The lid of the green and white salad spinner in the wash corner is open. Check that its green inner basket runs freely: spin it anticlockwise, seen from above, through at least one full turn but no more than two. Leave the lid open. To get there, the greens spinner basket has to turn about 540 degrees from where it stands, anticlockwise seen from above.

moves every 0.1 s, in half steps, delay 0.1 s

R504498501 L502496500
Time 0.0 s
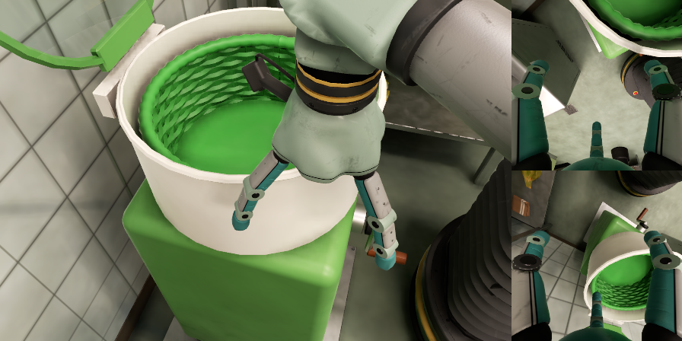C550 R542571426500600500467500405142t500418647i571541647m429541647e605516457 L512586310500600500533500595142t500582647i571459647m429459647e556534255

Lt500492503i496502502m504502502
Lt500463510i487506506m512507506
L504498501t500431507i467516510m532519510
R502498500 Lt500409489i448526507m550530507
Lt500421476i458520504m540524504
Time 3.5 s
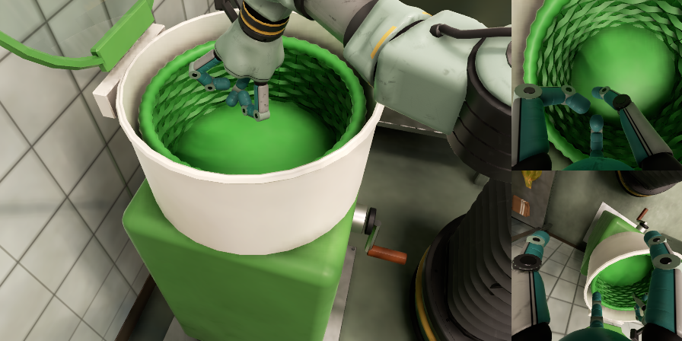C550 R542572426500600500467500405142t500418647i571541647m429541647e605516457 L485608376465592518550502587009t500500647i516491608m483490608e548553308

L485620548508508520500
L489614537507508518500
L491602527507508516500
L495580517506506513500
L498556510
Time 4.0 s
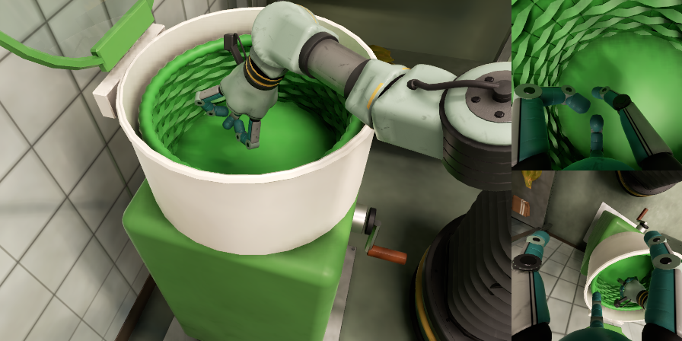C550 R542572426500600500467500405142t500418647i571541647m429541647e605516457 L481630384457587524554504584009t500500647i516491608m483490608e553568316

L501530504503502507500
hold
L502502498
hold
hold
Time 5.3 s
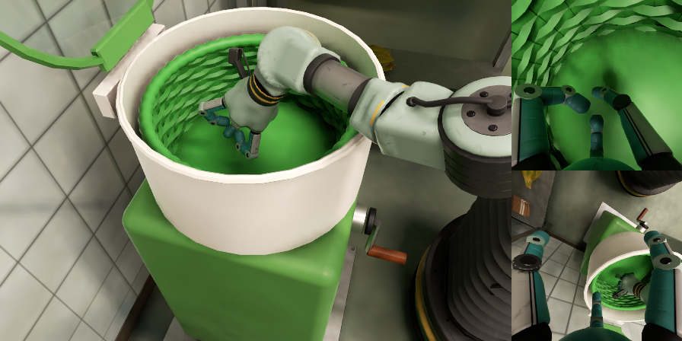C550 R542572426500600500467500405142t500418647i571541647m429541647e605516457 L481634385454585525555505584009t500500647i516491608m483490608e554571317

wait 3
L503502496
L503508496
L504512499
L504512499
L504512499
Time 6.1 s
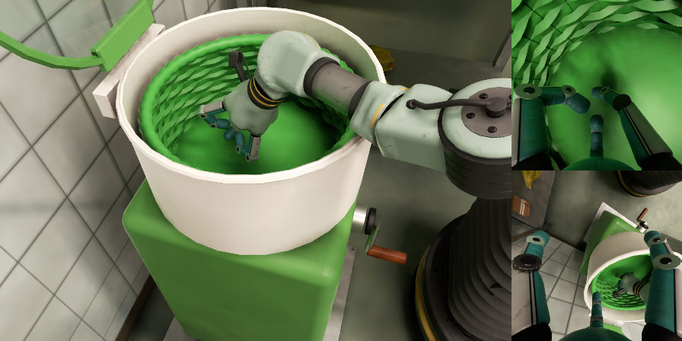C550 R542572426500600500467500405142t500418647i571541647m429541647e605516457 L481636384454585525555505583009t500500647i516491608m483490608e554572317

L502512498
L502512498
L502510498
L503512496
L503496496
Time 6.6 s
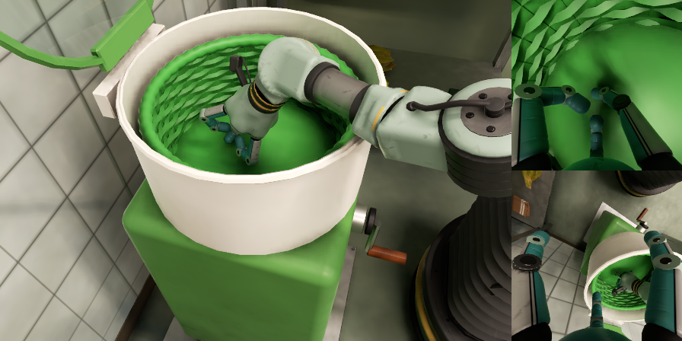C550 R542571426500600500467500405142t500418647i571541647m429541647e605516457 L481638385454585526555505583011t500497645i516491608m483490608e555573318

Lt500503502
Lt500505503
hold
Lt500504503
Lt500504502
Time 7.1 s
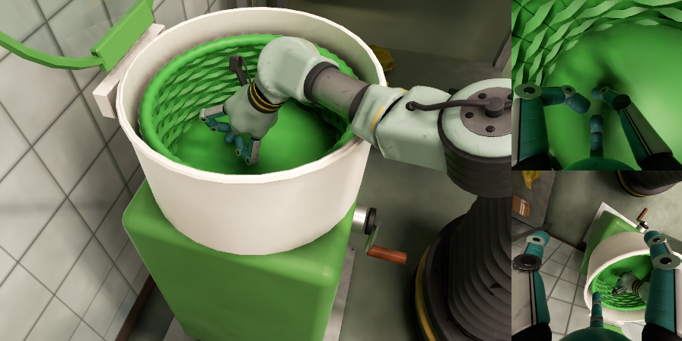C550 R542572426500600500467500405142t500418647i571541647m429541647e605516457 L481638385454585525555505584010t500499646i516491608m483490608e555572318

hold
hold
L501502494
L500504490498500500500
L496506481494498501500
L493506470487496502500
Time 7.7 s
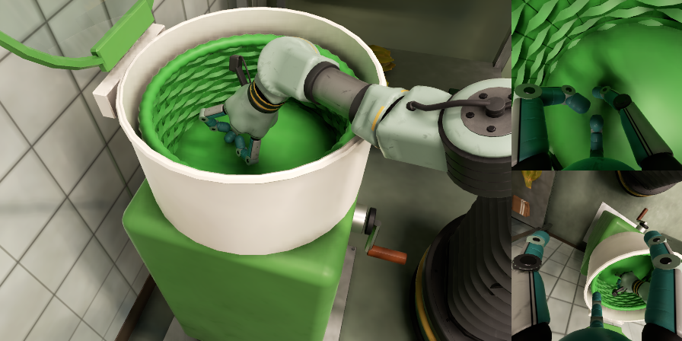C550 R542571426500600500467500405142t500418647i571541647m429541647e605516457 L481637384454585525555505583010t500501647i516491608m483490608e555572318

L492506458481494502500
L496506444475494501500t500502501
L507504434472492497500t500502502
L518506428469492492500
L532504429470492484500
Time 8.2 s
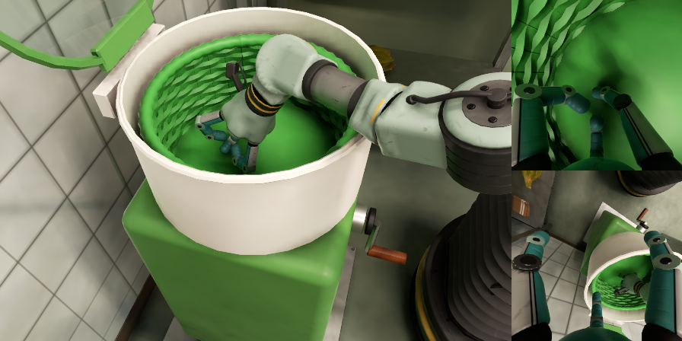C550 R542572426500600500467500405142t500418647i571541647m429541647e605516457 L480638375453587512552517584010t500499646i516491608m483490608e553569316

L545504435472494478500
L557504446477496471500t500505503
L569504460482496466500t500506503
L574504476491498464500
L579504493497498463500t500507504
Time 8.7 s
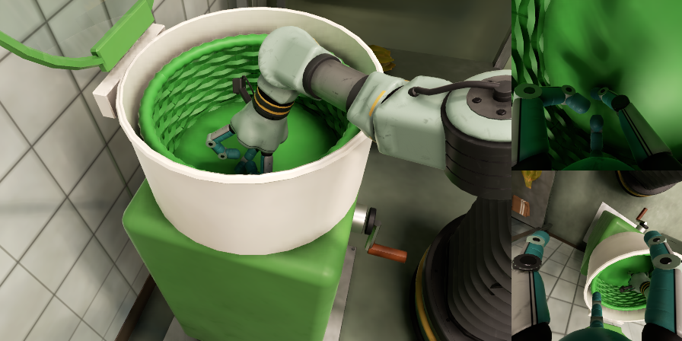C550 R542571426500600500467500405142t500418647i571541647m429541647e605516457 L489638365468594496552522583011t500497645i516491608m483490608e551565313

L577504511507500465500t500508504
L572506526512500468500t500509505
L563506541520502471500t500510505
L553506553525502476500t500511505
L537506564530504483500t500512506
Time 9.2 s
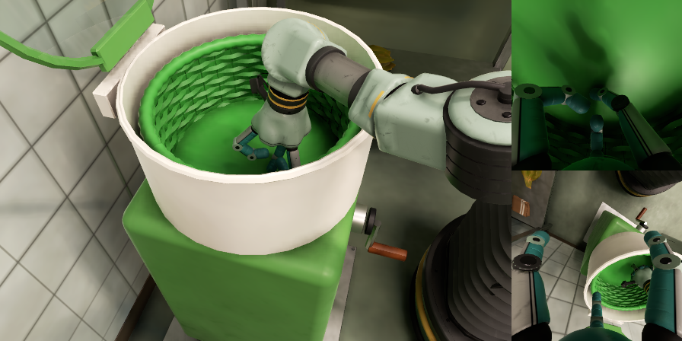C550 R542571426500600500467500405142t500418647i571541647m429541647e605516457 L503638368489599502555505583012t500496645i516491608m483490608e551565312

L521506571534502490500t500513506
L504508574535502499500t500512506
L488510571535500507500t500512506
L473510564532500514500
L461510554528498522500t500509505
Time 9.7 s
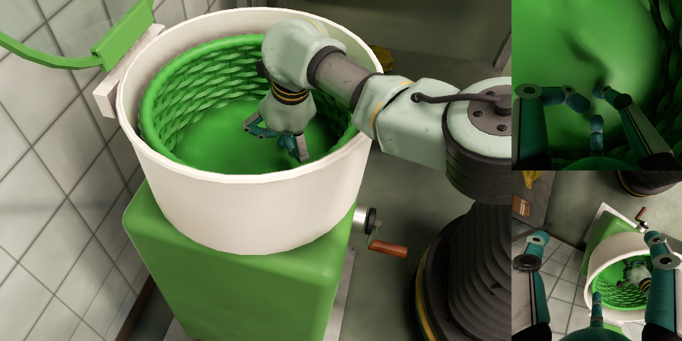C550 R542571426500600500467500405142t500418647i571541647m429541647e605516457 L505637382492597522556486581010t500501647i516491608m483490608e552569314

L449510543521498527500
L441508531516496532500
L434508516508496532500t500507504
L433508499501494535500
L434508481494494533500t500506503
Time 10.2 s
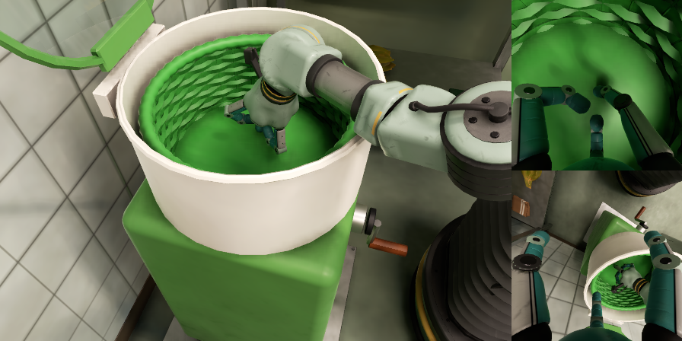C550 R542571426500600500467500405142t500418647i571541647m429541647e605516457 L493637391473590535558486580011t500503648i516491608m483490608e555572318

L439508466486492532500t500505503
L449506449479492526500
L457506437473490521500t500504502
L473508428469490514500
L488508422466490506500t500502501
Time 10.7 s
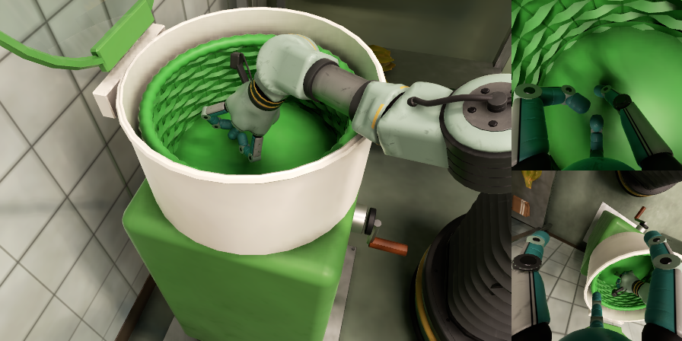C550 R542571426500600500467500405142t500418647i571541647m429541647e605516457 L481637383455586524555506584012t500504649i516491608m483490608e554571318

L507508420464492497500t500501501
L523506421466492487500t500501501
L540504428469494480500
L552504439474494475500
L564504453479496470500t500504502
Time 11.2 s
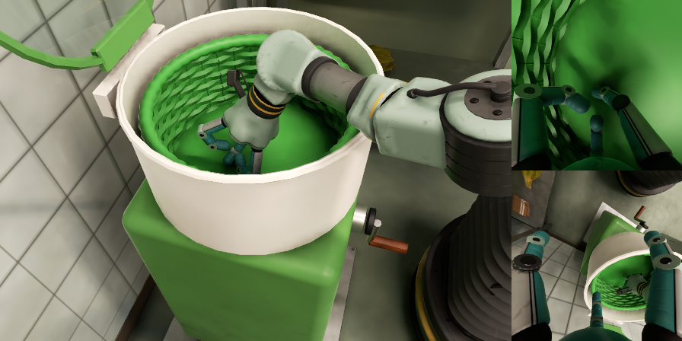C550 R542571426500600500467500405142t500418647i571541647m429541647e605516457 L482637370457590504551521583010t500500647i516491608m483490608e552567315

L571504469486496467500
L576504484493498464500t500505502
L575504500501498464500
L571504514506500467500
L561504524512500472500t500507503
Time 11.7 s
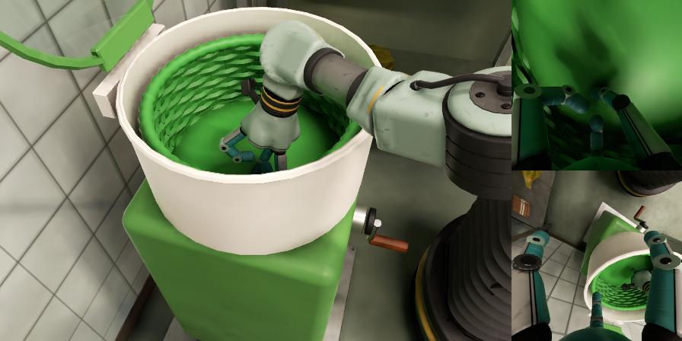C550 R542571426500600500467500405142t500418647i571541647m429541647e605516457 L497638365479598496554515583011t500498646i516491608m483490608e550564312

L548506527514502478500
L538506526513502484500
L525506519510502490500t500508504
L516506513507500493500
Lt500507504
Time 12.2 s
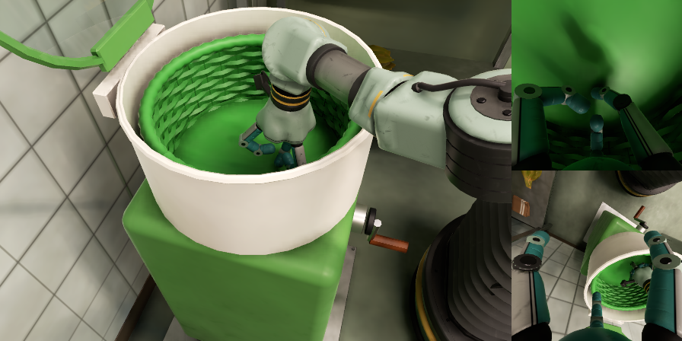C550 R542571426500600500467500405142t500418647i571541647m429541647e605516457 L505638370491600504556502583010t500499646i516491608m483490608e551565312

Lt500507504
hold
hold
L503496496t500507505
L503478496
L498444500498500498500
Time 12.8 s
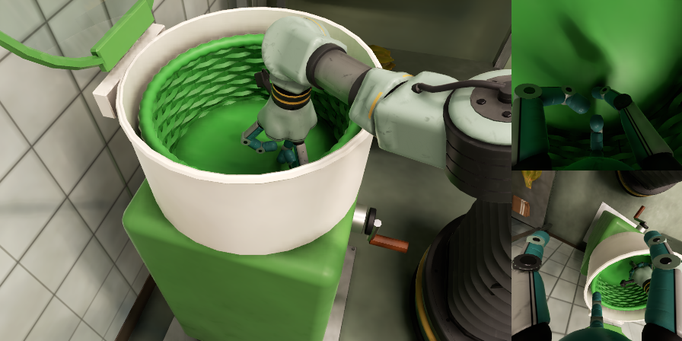C550 R542571426500600500467500405142t500418647i571541647m429541647e605516457 L505637371492600505556500583010t500501647i516491608m483490608e551564311

L493406503
L487374506498500498500t500497498
L487360506498500498500t500494497
L487356504499500496500t500494497
L490354500497500495500t500497498
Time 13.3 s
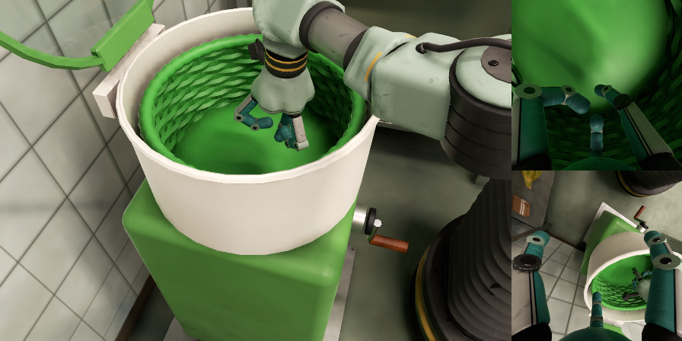C550 R542571426500600500467500405142t500418647i571541647m429541647e605516457 L503621371493600504555500583011t500503649i516491608m483490608e548554311

L496354491
L506356479497500495500
L520364459e494426466
L536376442e493432440
L552396420499500496500e495448409
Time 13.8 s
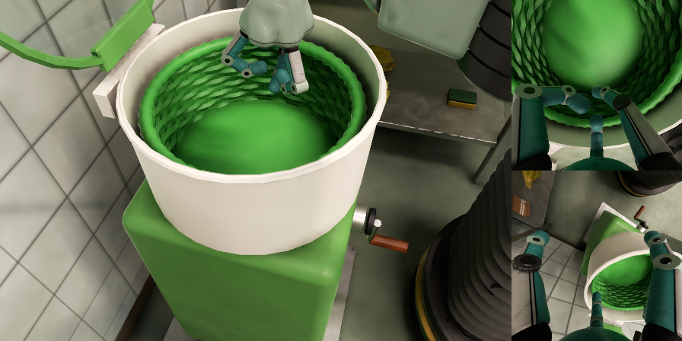C550 R542572426500600500467500405142t500418647i571541647m429541647e605516457 L503593369496600502556500583009t500500647i516491608m483490608e547535310

L563414406497500495500
L573438394
L578456389497500495500
L579472387497500495500
L574482390
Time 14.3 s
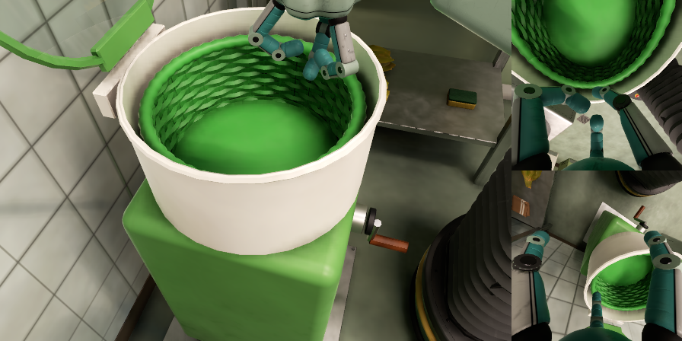C550 R542571426500600500467500405142t500418647i571541647m429541647e605516457 L516576350498600501556500583009t500500647i516491608m483490608e548526283

L562490412
L545494437499500496500
L527496464
hold
hold
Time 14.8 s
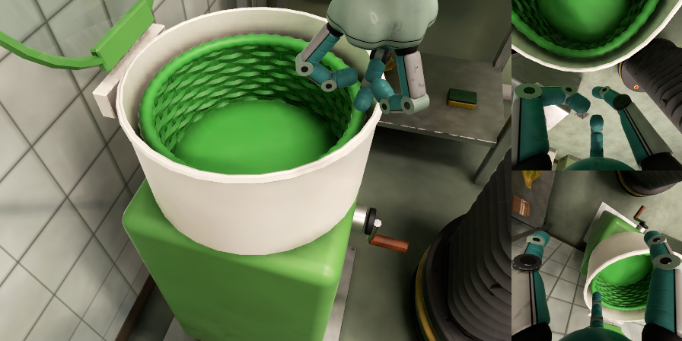C550 R542571426500600500467500405142t500418647i571541647m429541647e605516457 L526574335500600501556500583009t500500647i516491608m483490608e551525270

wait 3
L502498500
L502498502
hold
hold
L502498500
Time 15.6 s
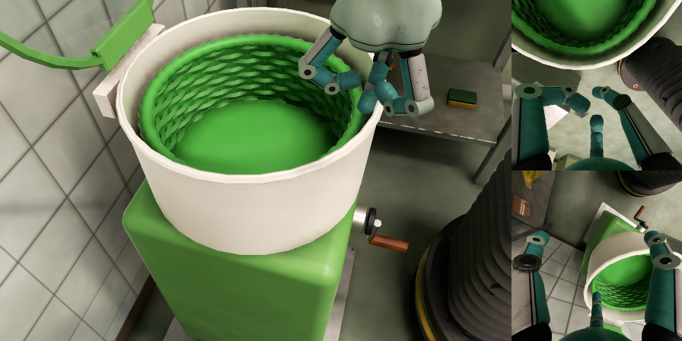C550 R542571426500600500467500405142t500418647i571541647m429541647e605516457 L526574335500600500556500583009t500500647i516491608m483490608e551525270

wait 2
Lt500504502i501499504m499500504
Lt500524507i509495521m492495521
Lt500549508i529483537m471483537
Lt500567500i543475534m457475533
Lt500558493i545474517m455474517
hold
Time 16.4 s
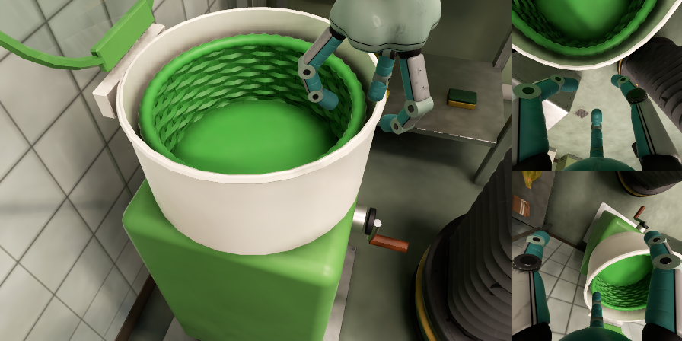C550 R542571426500600500467500405142t500418647i571541647m429541647e605516457 L526574335500600500556500583078t500546655i541476644m459476644e551525270

Lt500515494i514492498m485492498
Lt500505498i505497499m495497499
hold
hold
hold
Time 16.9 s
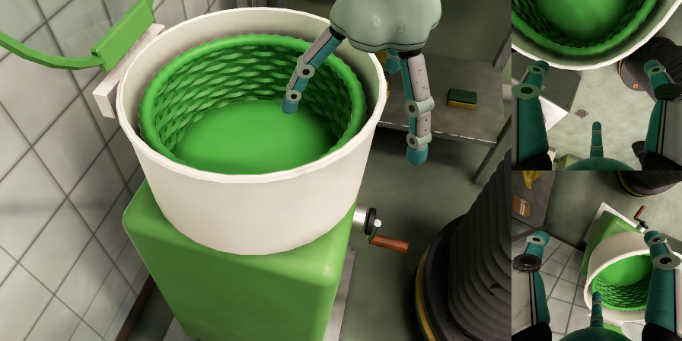C550 R542571426500600500467500405142t500418647i571541647m429541647e605516457 L526574335500600500556500583142t500582646i571459646m429459647e551525270

hold
hold
hold
hold
hold
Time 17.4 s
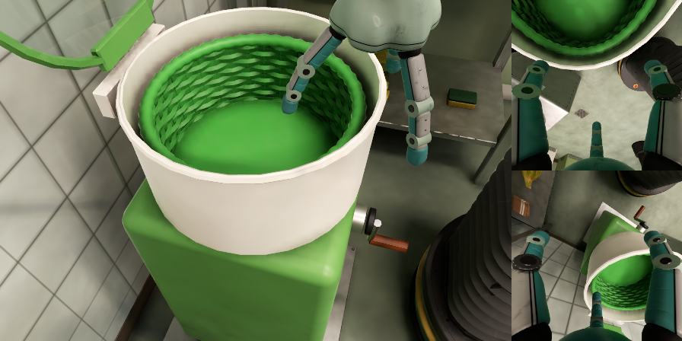C550 R542571426500600500467500405142t500418647i571541647m429541647e605516457 L526574335500600500556500583142t500582647i571459647m429459647e551525270

done
